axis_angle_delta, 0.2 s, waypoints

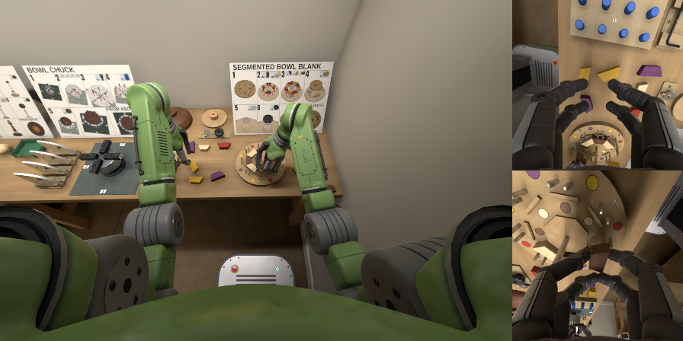R 475 -24 87, -6 37 -93, -98 -21 -2, 19, tips 18 -15 147, 18 20 147, -18 6 143, -18 -5 144. L 483 266 135, 0 0 -100, 99 16 0, 26, tips 18 21 146, 18 -21 146, -18 -20 146, -18 21 147. Base. Head 0 60. Camera 100 1 708, 49 0 -87, 0 -100 0

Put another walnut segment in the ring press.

right position: 0.2 0.5 -1.4; rotation: 0.68 -0.45 -0.58 0.7; gripper: 0.4; thumb: 0.0 1.5 -0.6; index: 0.0 -2.2 -0.8; middle: 0.0 -1.0 -0.5; ring: 0.0 1.0 -0.5
left position: 0.0 0.0 0.0; thumb: 0.0 0.0 0.0; index: 0.0 -0.1 0.0; middle: 0.0 0.0 0.0; ring: 0.0 0.1 0.0
base: 0.0 0.0 0.0
